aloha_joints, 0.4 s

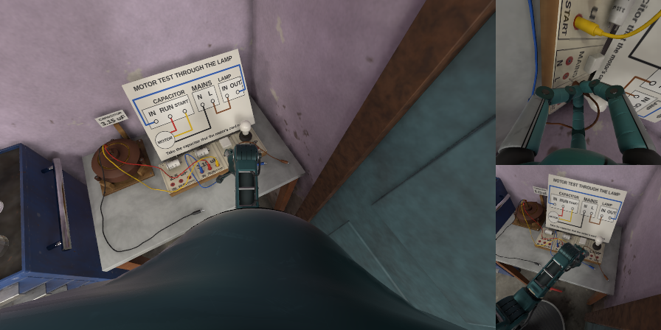R joints -6 9 95 5 -94 -7, 559 84 77, 75 23 -62, 62 10 78, 0, tips 0 -1 146, 9 5 150, -10 6 150. Torso joints 741. Camera 96 5 818, 49 4 -87, 8 -100 0
[-0.111, 0.163, 1.663, 0.087, -1.635, -0.115, 0.00, 0.000, -0.001, 0.146, 0.009, 0.005, 0.150, -0.010, 0.006, 0.150, 0.741]

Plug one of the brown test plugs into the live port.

[-0.109, 0.167, 1.626, 0.094, -1.619, -0.107, 0.05, 0.000, 0.007, 0.140, -0.013, -0.008, 0.133, 0.013, -0.007, 0.133, 0.741]
